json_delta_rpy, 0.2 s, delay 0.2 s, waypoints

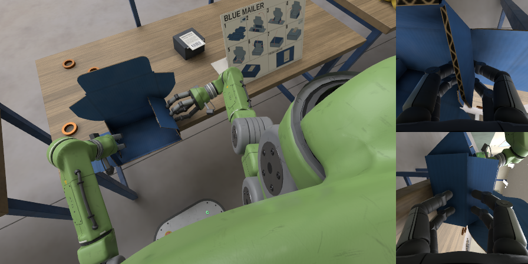R 484 -143 870, 5 96 -26, 0 26 96, 35, tips 18 -25 146, 18 26 147, -18 26 147, -18 -23 146. L 485 96 828, 41 -27 -87, 15 96 -22, 0, tips 18 17 144, 18 7 133, -18 -8 143, -18 7 143. Base. Camera 84 -33 1489, 40 -22 -89, -48 -88 0

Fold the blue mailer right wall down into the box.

{"right": {"position": {"x": -1.1, "y": -0.8, "z": -3.0}, "rotation": {"roll": -0.2, "pitch": 0.7, "yaw": -0.4}, "grip": 0.27, "thumb": {"thumb_x": 0.0, "thumb_y": -0.2, "thumb_z": 0.0}, "index": {"index_x": 0.0, "index_y": -0.1, "index_z": 0.1}, "middle": {"middle_x": 0.0, "middle_y": -2.0, "middle_z": 0.3}, "ring": {"ring_x": 0.0, "ring_y": -2.9, "ring_z": 0.8}}, "left": {"position": {"x": -1.2, "y": -0.4, "z": -2.5}, "rotation": {"roll": 0.5, "pitch": 4.2, "yaw": -0.4}, "thumb": {"thumb_x": 0.9, "thumb_y": 2.8, "thumb_z": 3.1}, "index": {"index_x": 0.0, "index_y": 1.7, "index_z": 0.1}, "middle": {"middle_x": 0.0, "middle_y": 13.3, "middle_z": -7.1}, "ring": {"ring_x": 0.0, "ring_y": -12.8, "ring_z": -6.7}}, "base": {"forward": 0.0, "left": 0.3, "turn_left": 0.0}}
